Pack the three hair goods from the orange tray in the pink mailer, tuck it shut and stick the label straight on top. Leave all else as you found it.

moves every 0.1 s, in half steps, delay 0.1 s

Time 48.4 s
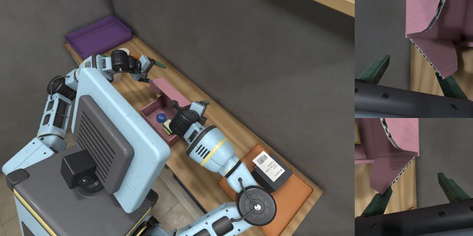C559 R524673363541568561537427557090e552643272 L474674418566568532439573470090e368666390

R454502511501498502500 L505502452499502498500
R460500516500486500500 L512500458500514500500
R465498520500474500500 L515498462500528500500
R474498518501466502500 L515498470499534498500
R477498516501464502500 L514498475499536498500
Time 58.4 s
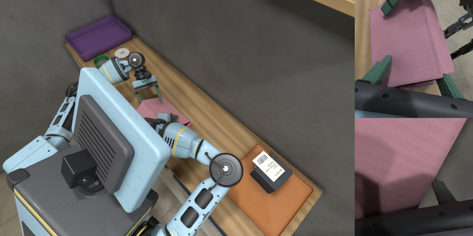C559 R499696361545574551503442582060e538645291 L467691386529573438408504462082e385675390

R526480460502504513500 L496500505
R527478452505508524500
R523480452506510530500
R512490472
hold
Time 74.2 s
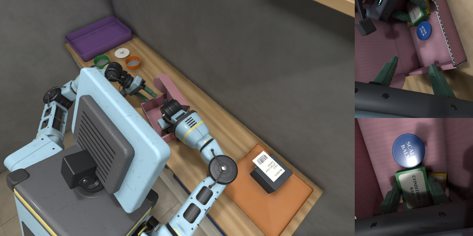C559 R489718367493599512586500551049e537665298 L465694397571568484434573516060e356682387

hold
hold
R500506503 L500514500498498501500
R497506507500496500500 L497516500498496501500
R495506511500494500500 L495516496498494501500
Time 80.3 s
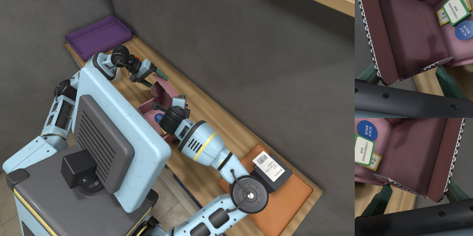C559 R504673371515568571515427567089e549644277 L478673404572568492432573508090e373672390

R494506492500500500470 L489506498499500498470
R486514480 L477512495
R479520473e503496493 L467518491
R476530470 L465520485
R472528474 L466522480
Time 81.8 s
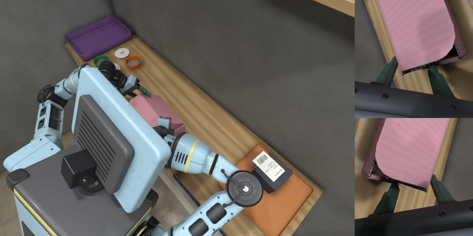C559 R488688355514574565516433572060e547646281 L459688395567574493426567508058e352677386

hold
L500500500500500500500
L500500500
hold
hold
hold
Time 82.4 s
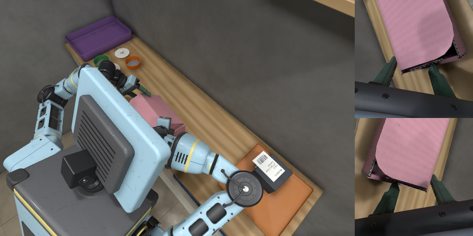C559 R488688355514574565516433572060e547646281 L458688395567574493426567508061e353677386

R507510507504498499500
R516520516510498498500
R523528518510498498500
R523530518510498498500e510520493 L501500502
R518528515 L498496514
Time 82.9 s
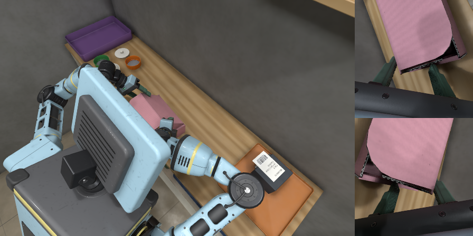C559 R492693359514569571514428567060e550650279 L458688395567574493426567508061e353677386

R510522508 L493486525498500501500
R505516504 L489454522496496505500
L489420515494492509500e520456508
L489400508491490511500
L491402501489488515521
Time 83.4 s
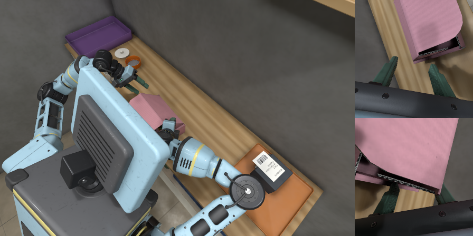C559 R493695359514568572514427566059e550651279 L455673400563577492422563502061e357669388

L505428477485482523500
L521456453479476529500
L531482436476472532500
L534496430474472533500
L537504427475472534500
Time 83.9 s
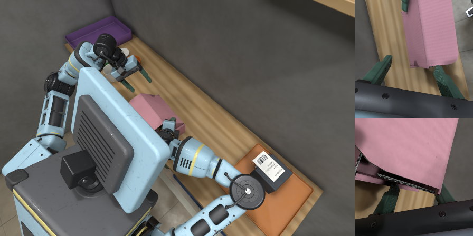C559 R493695360514568572514427566059e551652279 L461662385541590486411536470082e374657389

L536504430477472533500
L531506436478476528500e557474491
L525510446478478525500e547480491
L517526461480478527500
L508544477481480525500
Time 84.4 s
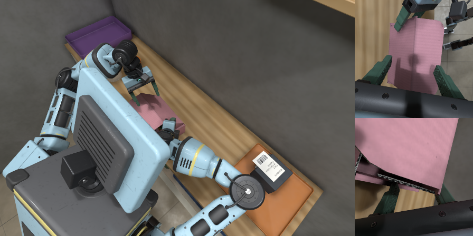C559 R493695360514568572514427567059e551652279 L468664371523594475415507449082e389651387

L501548492484484519500
L499540498489488512500
L500522500495494506500
L500510500497498502500
hold
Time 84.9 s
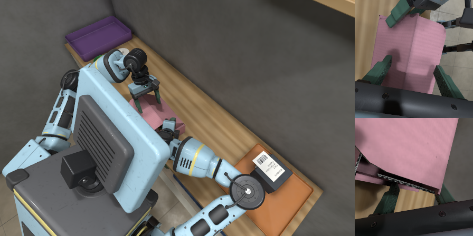C559 R493695360514568572514427567059e551652279 L468673370515594468420493441082e391655388

L501500502500500500500
L501502502
R503510500 L498514501
L497530500502500499500
L497538500502500496500
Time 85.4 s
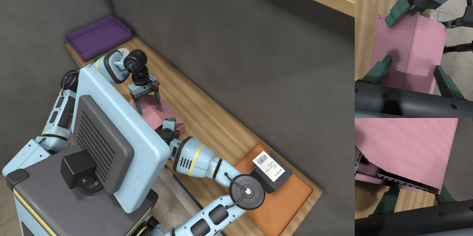C559 R493695360514568572514427566059e551652279 L468676370516594469420494441082e390656388

L501540502504500495500
L503538505504500495500
L509536506504500495496
R502510503 L509532506508500490500
L507528507512500482488
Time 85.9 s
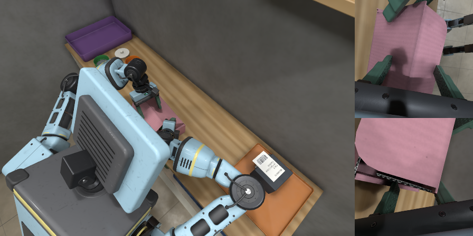C559 R493695359514568572514427567059e551652279 L469686371523594475420504441072e386662390

L507524507517500476500
L507520507519500475490e458508503
L510514508520500473489e460508502
L507512507519500472500
L502520503519500472500
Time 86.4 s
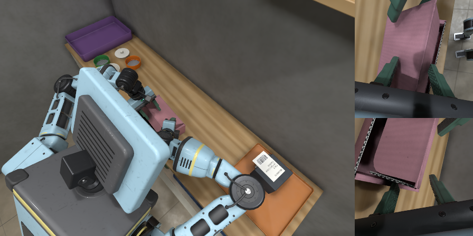C559 R493695359514568572514427567059e551652279 L470689372543590489423530443058e376666390

L497528500520500473500
L495530496519500475500
L493528497514500478496
L492522496
L491516494500500503500
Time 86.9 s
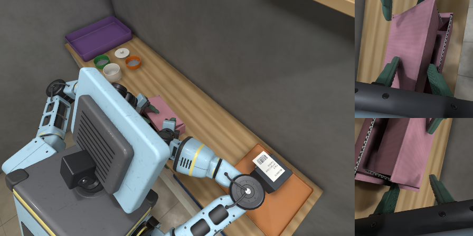C559 R493695359514568572514427567059e551652279 L469695371560580502432553449056e364672389

L494510495496500508500
L496506498
hold
L500504500498500501500
hold
R503508500 L497502500496500505508
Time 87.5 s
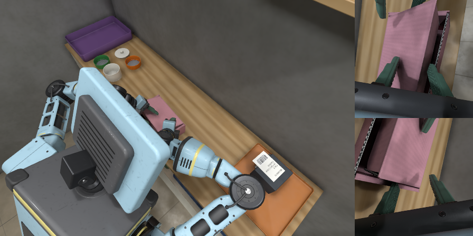C559 R493695359514568572514427567059e551652279 L468696370559581501431551449056e365672389

R507496495 L491502494485500523500
R513482484 L483502490473500538518
R527468454 L482504485474500536500
R537460427 L482508485481500525500
R545460412500504500500e537480403 L486516488490500514500
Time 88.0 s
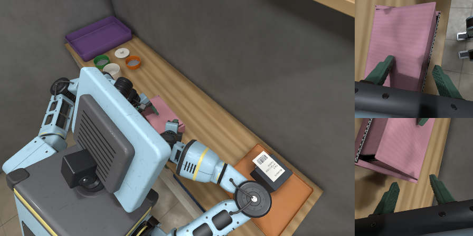C559 R499689351514568572514427567059e555649269 L465697368538591485422524442076e371669390

R552466414498510501517 L493520493
R562474432497520507500 L495520496
R569486452495528511500 L496518498
R570496470494536512500 L497518500e497502500
R567500484494540512500e504498475 L498516501e497500500
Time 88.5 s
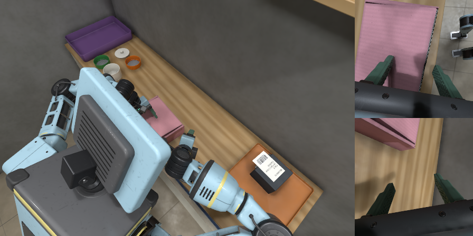C559 R515684334524571566532430564076e561649249 L463701367537592485422522442076e371671390

R569504490496544512500e500496486 L500514500498500501500
R573506493498546511500 L500516500
R577506495500550510500 L500514500
R577506495501550509500 L500510500
R574506494503550505500
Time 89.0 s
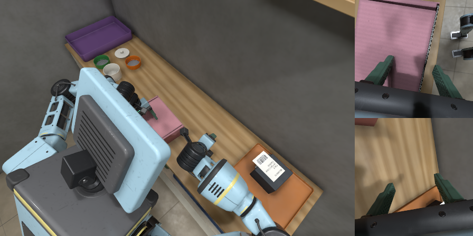C559 R535685332541576551563436544076e562649246 L463703367537592484422522442076e370672390

R574506494507550503500 L498506501
R575504496510550500500 L498492501
R574504494512548499500e502502499 L498472504
R576504493513548498500e500502503 L485446520
R576502493515548497500e501506504 L468436542
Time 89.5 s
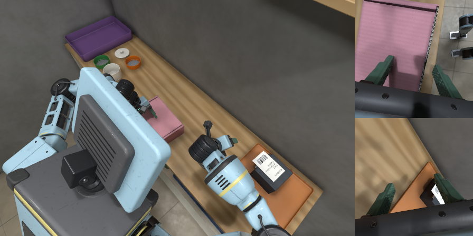C559 R555686331560572534576435505076e562651246 L462698368536592484421521442076e370669390

R574502494517546496500e500508507 L451452566
R574502494519546492500 L441472583
R574502494520546491500 L436484589
R571502494522544489500 L435486588
R571500494522542487500 L435486588
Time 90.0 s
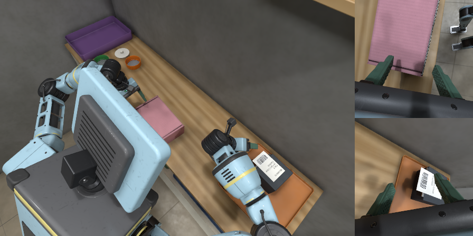C559 R575687329575564517565433463076e563654248 L446689389537592484421521442076e356668387

R569500493524538486500 L436486589e466492490
R553500495521528488500 L438486585e474490491
R537502496513520491500 L440486581e477492492
R519500499507510495500 L453492562
L470496541
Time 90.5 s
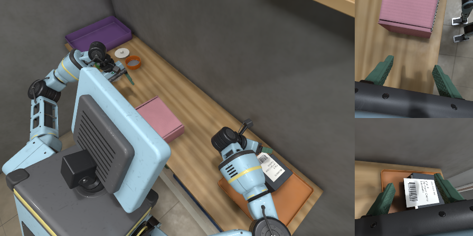C559 R588687328584555507547436439076e563657250 L430686410537592483421521442076e349667385

L487496519501500502500
L496498505
hold
hold
R504510495
R509524489
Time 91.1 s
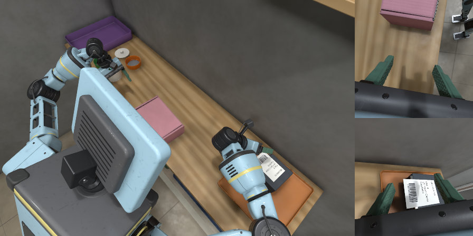C559 R588687328584554507547436439076e563657250 L428685413536592484421521442076e349666385

R513538481500502500500
R518542477
R517538478
R515532480
R512526482
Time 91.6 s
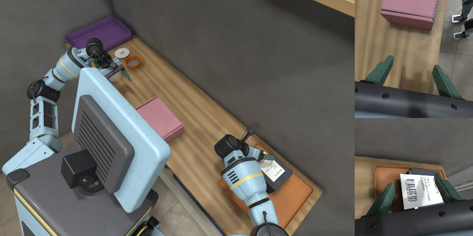C559 R592696323584554506546436439076e564662244 L429685412536592484421521442076e349666385

R510522486500500500477
R508516490
R505508494500500500462
R500498500e501494502
R498492501499502498460e497490507
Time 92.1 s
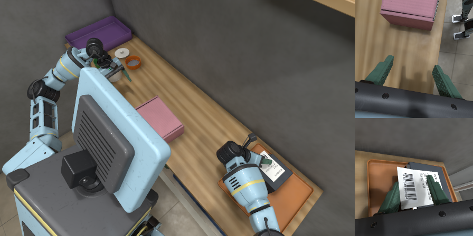C559 R593700321584554507547436439034e565663243 L428685413536592484421521442076e349666385

R500490503500502500468
R501494502
hold
R500498503
hold
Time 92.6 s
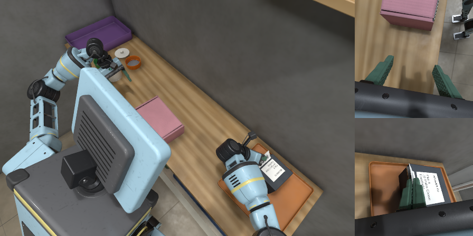C559 R593698321584555506546436438000e565662244 L429685412536592484421521442076e349666385

hold
hold
R500484500
R503466498
R505444494
